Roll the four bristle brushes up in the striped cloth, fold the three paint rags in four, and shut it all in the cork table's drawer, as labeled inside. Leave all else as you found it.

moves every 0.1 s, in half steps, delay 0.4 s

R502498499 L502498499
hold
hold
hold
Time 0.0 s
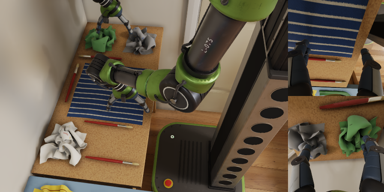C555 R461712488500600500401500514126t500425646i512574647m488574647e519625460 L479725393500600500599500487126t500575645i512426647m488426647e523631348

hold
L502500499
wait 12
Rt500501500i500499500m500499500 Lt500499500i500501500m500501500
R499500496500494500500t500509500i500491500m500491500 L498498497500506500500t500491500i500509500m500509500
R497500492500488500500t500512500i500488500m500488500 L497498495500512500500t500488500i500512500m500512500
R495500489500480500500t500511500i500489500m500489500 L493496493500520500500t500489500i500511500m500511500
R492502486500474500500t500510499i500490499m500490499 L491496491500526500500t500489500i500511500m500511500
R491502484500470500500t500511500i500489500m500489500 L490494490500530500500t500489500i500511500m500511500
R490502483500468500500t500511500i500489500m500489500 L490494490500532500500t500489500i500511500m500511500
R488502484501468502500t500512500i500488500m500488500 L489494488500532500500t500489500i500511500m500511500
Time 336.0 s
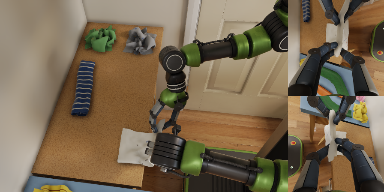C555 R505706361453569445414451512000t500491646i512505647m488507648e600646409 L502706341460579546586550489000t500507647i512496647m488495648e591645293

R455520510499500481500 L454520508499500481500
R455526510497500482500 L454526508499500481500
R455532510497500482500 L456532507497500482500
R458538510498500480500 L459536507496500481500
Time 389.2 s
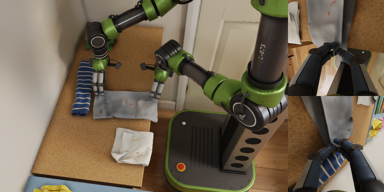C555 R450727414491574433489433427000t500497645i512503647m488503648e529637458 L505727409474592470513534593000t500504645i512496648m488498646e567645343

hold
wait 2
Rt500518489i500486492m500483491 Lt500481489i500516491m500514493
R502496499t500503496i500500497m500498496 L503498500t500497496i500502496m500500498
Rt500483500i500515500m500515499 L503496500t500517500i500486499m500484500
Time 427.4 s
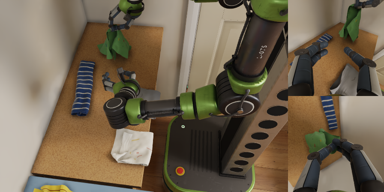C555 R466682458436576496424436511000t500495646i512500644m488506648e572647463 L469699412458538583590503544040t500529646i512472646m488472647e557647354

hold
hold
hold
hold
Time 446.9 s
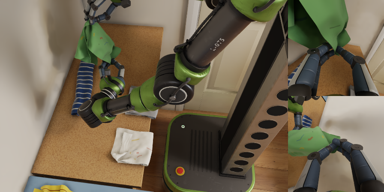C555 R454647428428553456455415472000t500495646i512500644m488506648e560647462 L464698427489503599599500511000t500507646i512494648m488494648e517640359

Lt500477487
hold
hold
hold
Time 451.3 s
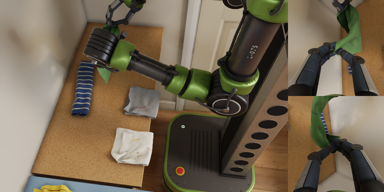C555 R466672452428561467432428514000t500495645i512500644m488506648e577647462 L458666415457552574562576483000t500505645i512496647m488495647e551647354

R513528505483506493500 L496462498471504525500
R510522503487504495500 L499470498478502521500
R507514503490502497500 L502482499486502512500
L502490499
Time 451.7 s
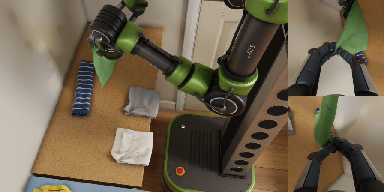C555 R468677453429560463430433525000t500495645i512500644m488506648e579646461 L457660415450557566548581467000t500505645i512496647m488495647e550647355

hold
hold
hold
hold
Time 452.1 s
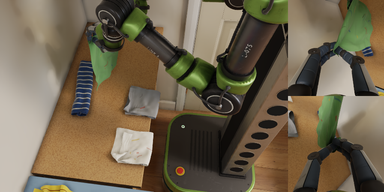C555 R469681454430559460429438533000t500496645i512500644m488506648e579646460 L456654415444559559537581455000t500505645i512496647m488495647e549647355

hold
hold
R502500499t500519489i500491495m500480490
Rt500505495i500503499m500494495
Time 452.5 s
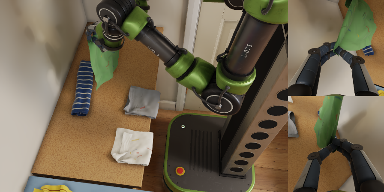C555 R469682454430559459429438533000t500496645i512500644m488506648e579646460 L456654414444559559537581454000t500505645i512496647m488495647e549647355

R504502499t500485499i500517501m500513498
Rt500478500i500523502m500522499
R507504503t500475501m500524499
R507504503t500483501i500516501m500515500
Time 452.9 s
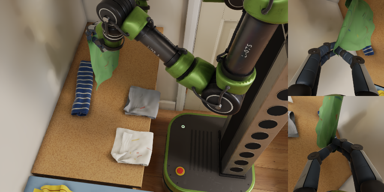C555 R469682454430559459429438533000t500496645i512500644m488506648e579646460 L456654415444559559537581454000t500505645i512496647m488495647e549647355

R510508500494502499500t500493501m500506500
R512512499488504496500t500499500i500505500
R517520496478506493500t500501500
R520526493471506491500
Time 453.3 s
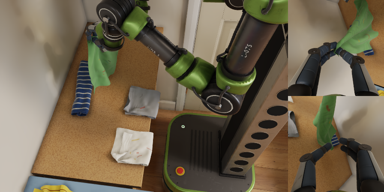C555 R470682454430559459429438533027t500477645i512519646m488523647e579646460 L456654414444559559537581454000t500505645i512496647m488495647e549647355

R523530491465508488500m500499500
R525532490462508488500
R526534489462508488500
R526534489463508489500
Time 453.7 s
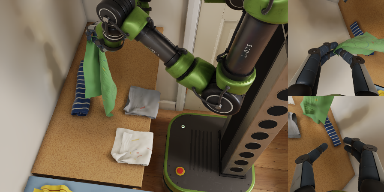C555 R471684454430558457428441538041t500470645i512527646m488529647e580646459 L456654414444559559537581454000t500505645i512496647m488495647e549647355

R526534489463508489500
R526534489462508488500
R525534490462508488500
R525532490462508488500
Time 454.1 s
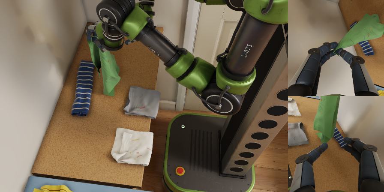C555 R475689452432553449427455551040t500471645i512527646m488528647e580646458 L456654414444559559537581454000t500505645i512496647m488495647e549647355

R525532490462508488500
R525532490463508489500
R521528492469508490500
R519522492475506493500
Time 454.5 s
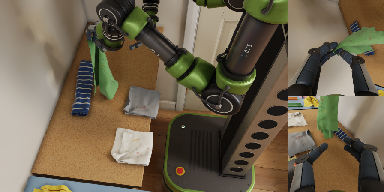C555 R479695450433546442427472563040t500471645i512527646m488528647e580646457 L456654414444559559537581454000t500505645i512496647m488495647e549647355

R513514494485504496500
hold
hold
hold
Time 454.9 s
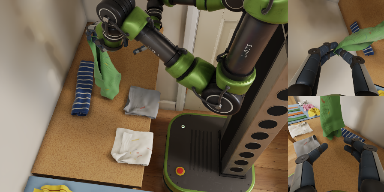C555 R482700449432537436429490570040t500471645i512527646m488528647e578646457 L456654414444559559537581454000t500505645i512496647m488495647e549647355

hold
hold
hold
hold
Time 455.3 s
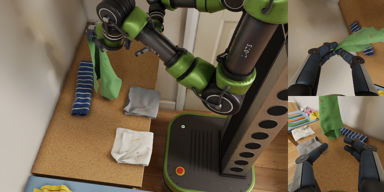C555 R484702448432534435430496571040t500471645i512527646m488528647e578646457 L456654414444559559537581454000t500505645i512496647m488495647e549647355

hold
hold
hold
hold
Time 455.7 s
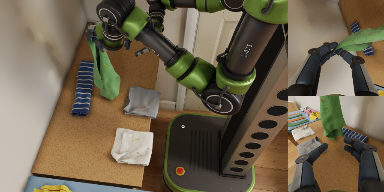C555 R484702448432534435430496571040t500471645i512527646m488528647e578646457 L456654414444559559537581454000t500505645i512496647m488495647e549647355

hold
hold
hold
hold
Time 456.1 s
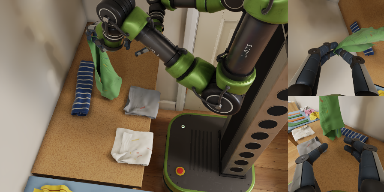C555 R484702448432534435430496571040t500471645i512527646m488528647e578646457 L456654414444559559537581454000t500505645i512496647m488495647e549647355

hold
hold
hold
hold
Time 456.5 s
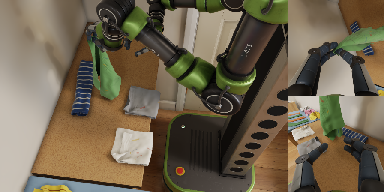C555 R484702448432534435430496571040t500471645i512527646m488528647e578646457 L456654414444559559537581454000t500505645i512496647m488495647e549647355

hold
hold
hold
hold
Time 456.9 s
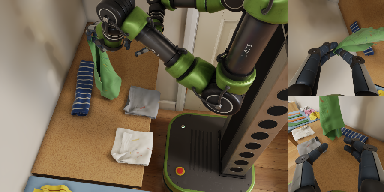C555 R484702448432534435430496571040t500471645i512527646m488528647e578646457 L456654414444559559537581454000t500505645i512496647m488495647e549647355

hold
hold
hold
hold
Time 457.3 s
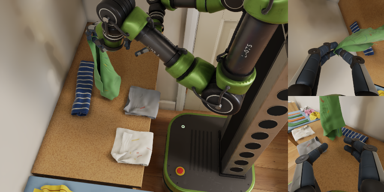C555 R484702448432534435430496571040t500471645i512527646m488528647e578646457 L456654414444559559537581454000t500505645i512496647m488495647e549647355

hold
hold
R500500500500498500500 L502498499501504502500
R499500498t500504499i500497499m500497499 L502498499501510502500
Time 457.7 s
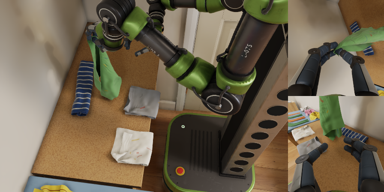C555 R484702448432534435430496571040t500471645i512527646m488528647e578646457 L456654414444559559537581454000t500505645i512496647m488495647e549647355

R496500498497496500500t500500501i500501500m500499500 L502498499501520502500
R494500495497494500500t500504499i500497499m500496499 L500496500504526502500
R492500496496494501500t500499501i500501501m500501501 L500496500504532502500
R492500496497494502500 L499496498507532503500
R492500496497494502500 L500496497507534503500
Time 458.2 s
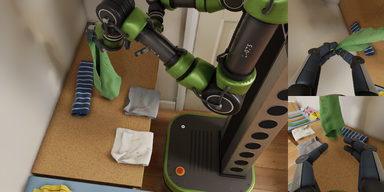C555 R484702448433534435430496571037t500472645i512526646m488527646e577646458 L456654414446558560535581453000t500505645i512496647m488495647e549647355

R492500496498494501500 L500494497507534503500
R492498496498494501500 L500494500504534502500
R492498496497494500500 L500496500504532502500
R492500496497492500500 L500496500504532502500
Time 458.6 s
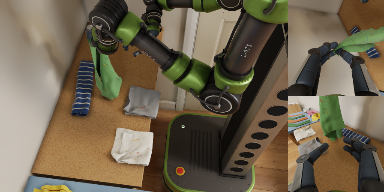C555 R482702447435532432427498569038t500472646i512527647m488527647e575647459 L456654415456556570526583450000t500505645i512496647m488495647e548647356

R491500494496492501500 L500496500506532501500
R491500494 L499496498507532503500
R492500496497494502500 L499496498507534503500
R492500496498494501500 L500496500507534503500
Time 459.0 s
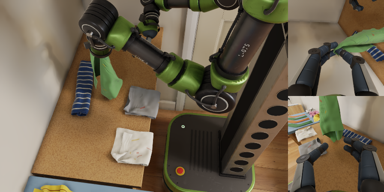C555 R481702446437531429425499566039t500471646i512527647m488527647e572647461 L456653415470554579516584449000t500505645i512496647m488495647e544647356

R492500496498494501500 L500496500504534502500
R492500496498494501500 L500494500504532502500
R492500496497494500500 L500496500504532502500
R493498497498494501500 L500496500506528501500
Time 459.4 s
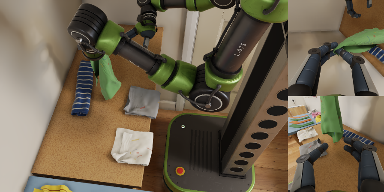C555 R479702446439530426423499563039t500471646i512527647m488527647e569647463 L456653415484550585505586450000t500505645i512496647m488495647e540646357

R495498496498494501500 L500496500504522502500
L500496500503514500500
L502498499
hold
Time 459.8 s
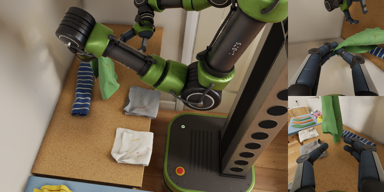C555 R477702445442528424420500561039t500471646i512527647m488527647e566647464 L456652415499548588495587452000t500505645i512496647m488495647e535645358

hold
hold
hold
hold
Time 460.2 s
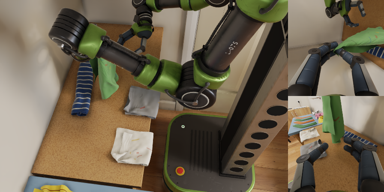C555 R477702445443528422419500559039t500471646i512527647m488527647e564647465 L456652416506547588491588454000t500505645i512496647m488495647e532644358

hold
hold
hold
hold
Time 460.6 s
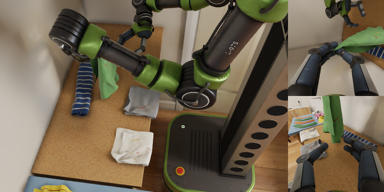C555 R477702445443528422419500559039t500471646i512527647m488527647e564647465 L456652416507547588491588454000t500505645i512496647m488495647e532644358

hold
hold
hold
R499500491498498501500
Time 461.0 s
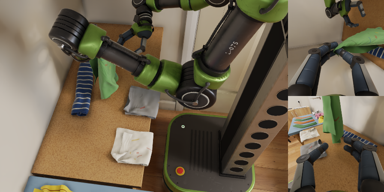C555 R477702445443528422419500559039t500471646i512527647m488527647e564647465 L456652416506547588491588454000t500505645i512496647m488495647e532644358

R492498481498496501500
R485498469497492502500
R480496458497488502500
R478498452497486502500 L502498499
R477498447497484502500
